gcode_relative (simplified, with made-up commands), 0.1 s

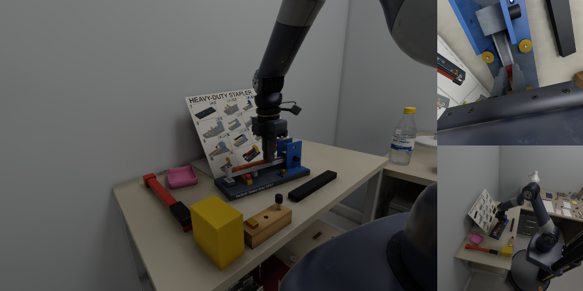R 527 -66 76, 0 -1 -100, -100 -7 0, 12. Camera 24 268 318, 90 -31 -31, -35 -93 -8

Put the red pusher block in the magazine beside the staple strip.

G91 G1 X-0.4 Y-0.5 Z-0.6 A0.0 B0.0 C0.0 S26.6
